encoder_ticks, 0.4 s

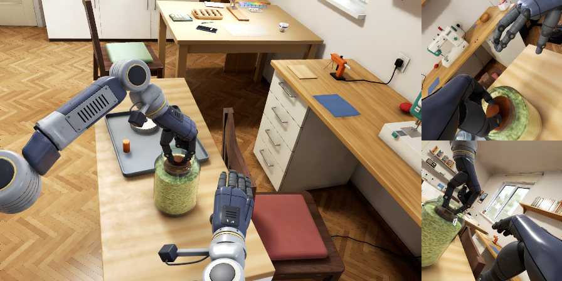R joints 44 44 -53 73 110 -57 -73, 600 -107 1024, 35 65 -68, 32 60 73, 96, tips 15 -12 123, 21 106 124, 4 106 125, -13 107 122, -28 104 102. L joints -61 72 70 95 -46 -84 -44, 545 43 1034, 0 0 -100, -94 34 0, 8, tips 15 -31 124, 16 -62 125, 6 -45 63, -10 -43 56, -22 -42 51. Torso joints 613. Base. Camera 326 -532 1581, 36 70 -62, 92 -37 12
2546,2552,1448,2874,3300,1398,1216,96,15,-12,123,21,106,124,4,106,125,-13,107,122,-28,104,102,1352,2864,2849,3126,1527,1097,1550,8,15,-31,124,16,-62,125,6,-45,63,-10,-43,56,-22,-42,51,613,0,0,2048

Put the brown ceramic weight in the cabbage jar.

2546,2552,1448,2874,3300,1398,1216,96,15,-12,123,21,106,124,4,106,125,-13,107,122,-28,104,102,1352,2864,2848,3125,1527,1097,1551,13,15,-28,124,15,-66,125,6,-45,63,-10,-43,56,-21,-42,50,613,0,0,2048
